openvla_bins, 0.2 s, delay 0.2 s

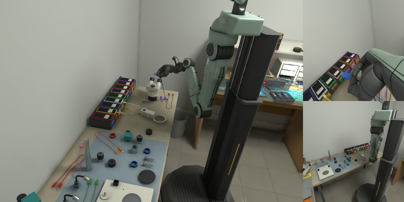R 43 -184 1693, -78 60 15, -18 -45 88, 0, tips 23 46 128, 25 64 130, 8 54 77, -13 51 69. Base. Camera 1745, 6 -85 -52

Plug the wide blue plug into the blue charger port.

137 110 115 127 113 132 0 128 128 128 128 127 128 128 128 128 128 128 128 128 128 128
